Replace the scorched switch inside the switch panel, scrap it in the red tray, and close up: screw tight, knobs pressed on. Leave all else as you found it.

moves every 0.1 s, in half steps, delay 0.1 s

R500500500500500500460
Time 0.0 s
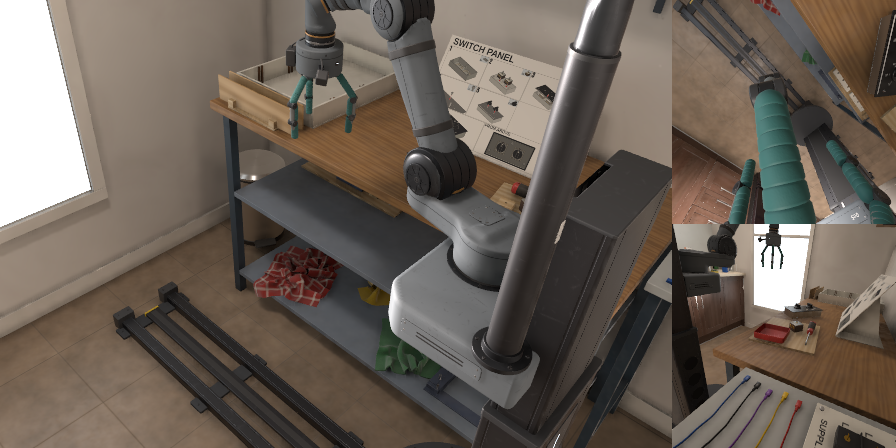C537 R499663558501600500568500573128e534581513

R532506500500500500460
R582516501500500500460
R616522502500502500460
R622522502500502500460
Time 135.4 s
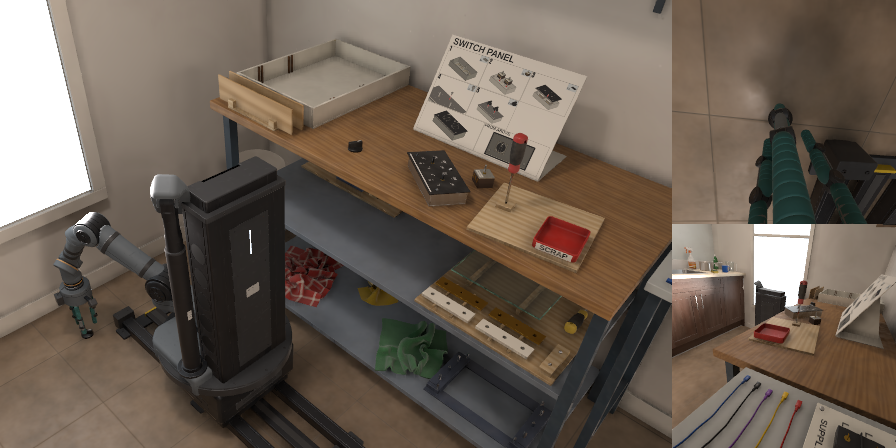C537 R289922643500600500486500599052e322801632

R500532500
R500532500
R500518500
R500504500
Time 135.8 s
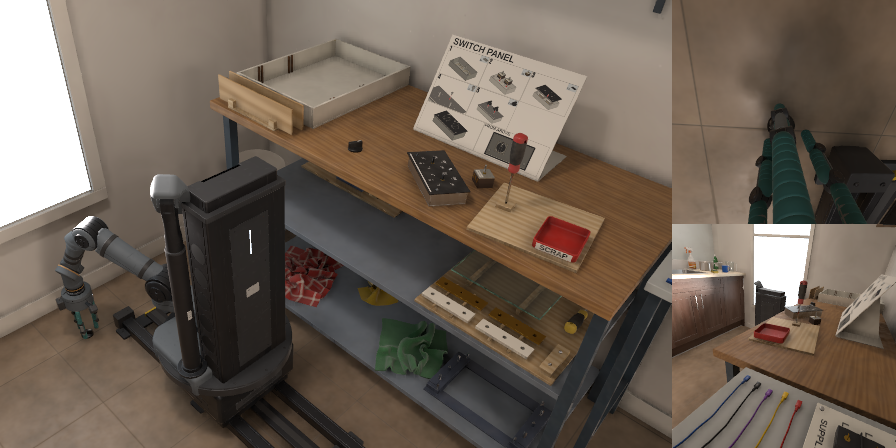C537 R289929643500600500489500599052e320806633

hold
R500500500500500500460
R500500500500500500460
R500500500500500500460
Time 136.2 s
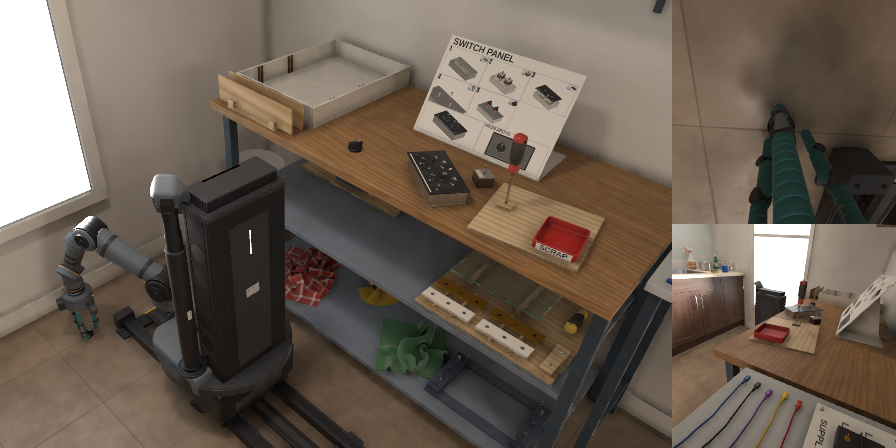C537 R289929643500600500489500599049e319806633

R500500500500500500460
R500500500500500500462
hold
hold
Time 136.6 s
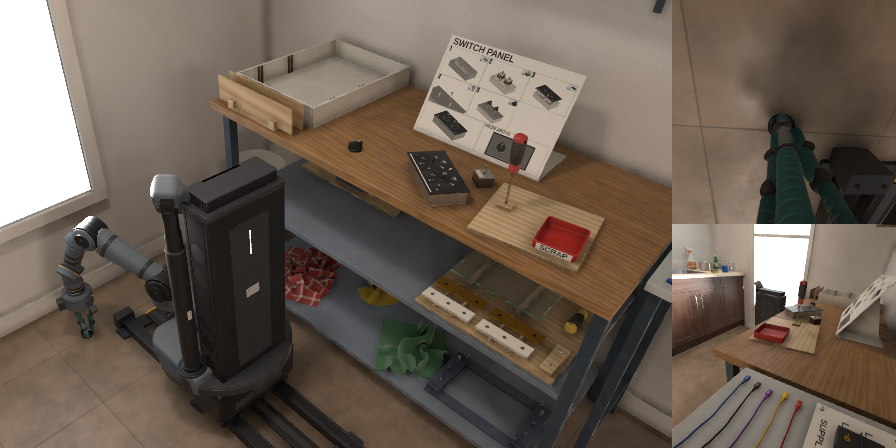C537 R289929643500600500489500599021e319806633

hold
hold
hold
R500480500
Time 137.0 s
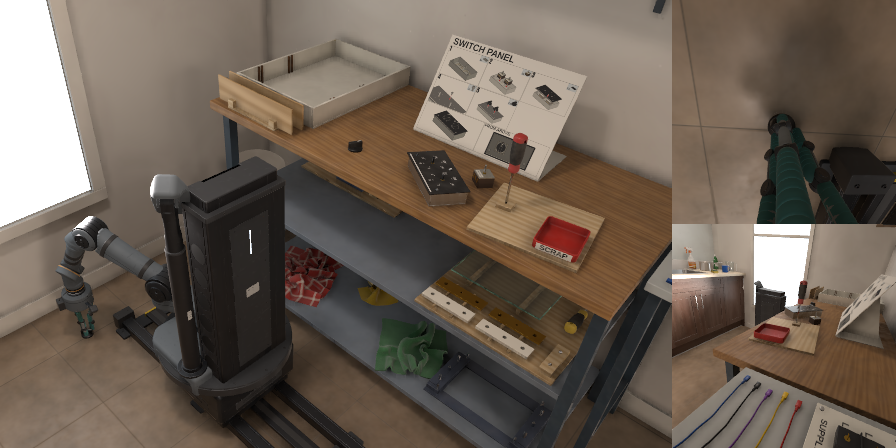C537 R289929643500600500489500599020e319806633

R500458500
R500446500
R504446501498496499500
R514434509500486500500
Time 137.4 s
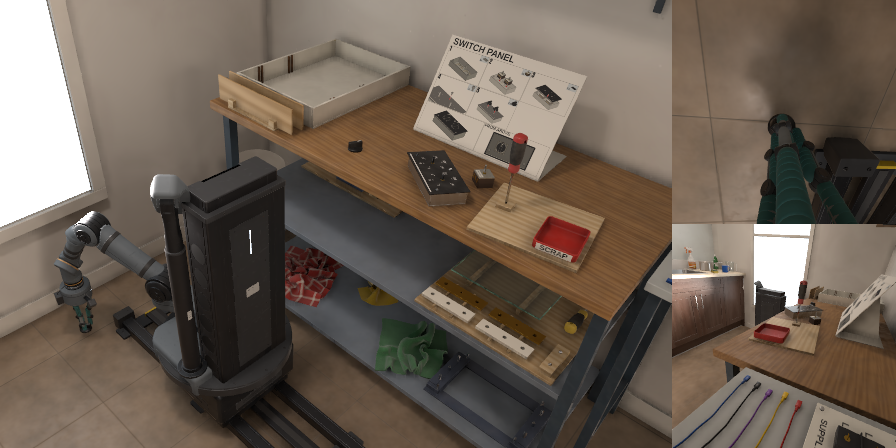C537 R289920643500600500489500599020e322801632

R526420515501474498500
R535408521501466498500
R540404524499460497500
R542400525499458497500
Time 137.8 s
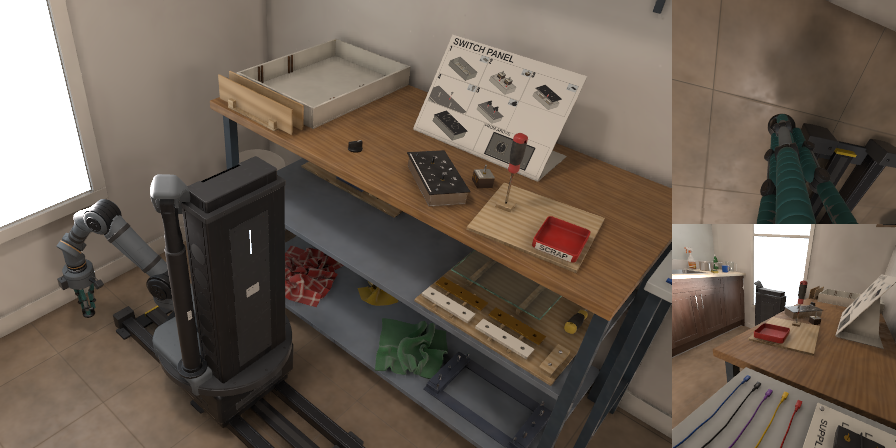C537 R296899647499600500464499593020e337784632

R542400525499458497500
R544400526501456498500e570456494
R541408523501460498500e562464492
R525444513499476497500
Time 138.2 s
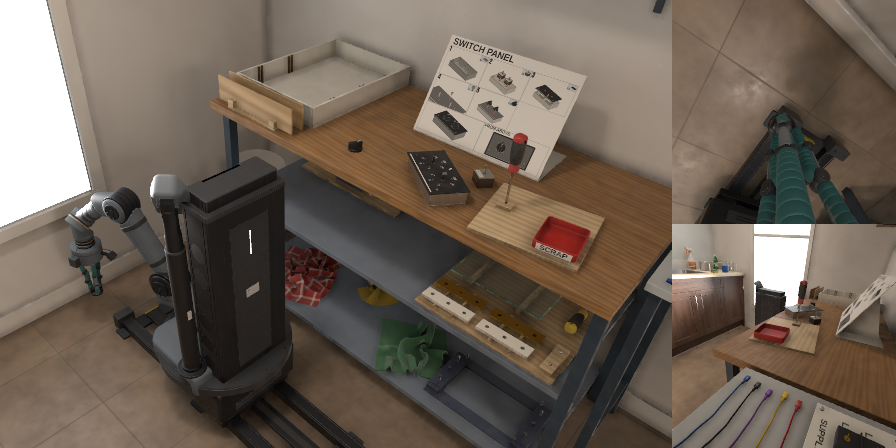C537 R304879652499600500439499580020e349776632

R509482505
hold
hold
hold
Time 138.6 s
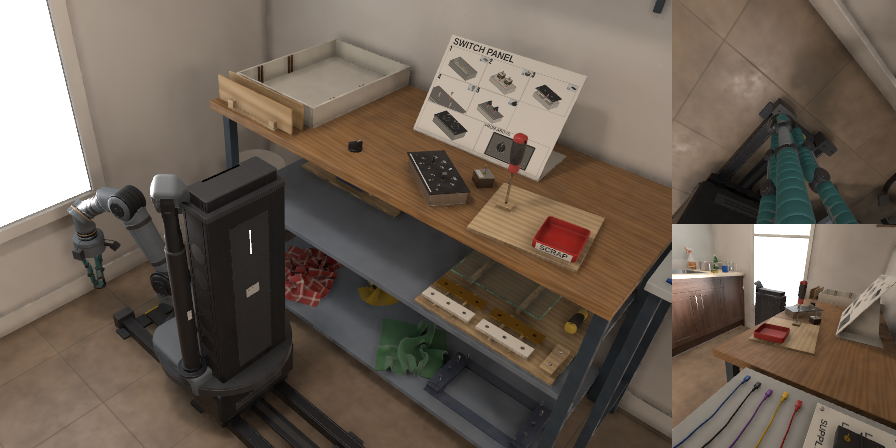C537 R307875653500600500434500575020e354774632

R500496500
R500490500e501490498
R500484500e500482500
R500478500e500476500
R500472500e500472500
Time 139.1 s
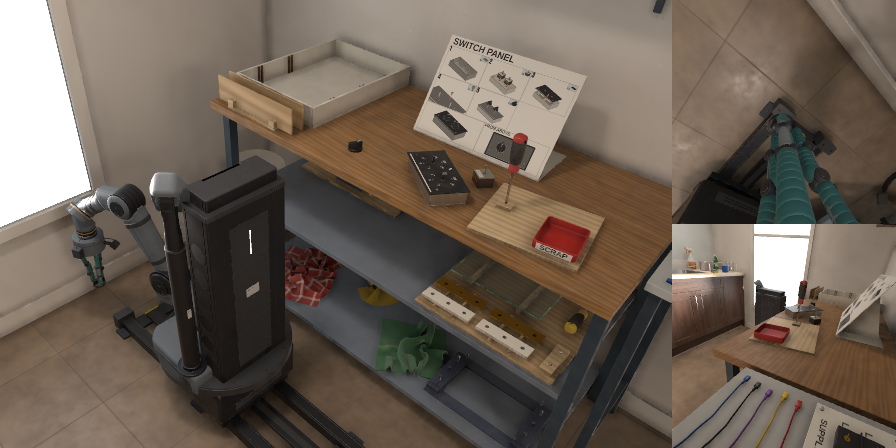C537 R307872653500600500434500575020e354772632

R500464500e500464500
R500460500e500460500
R500454500e503458499
R500448500e505458498
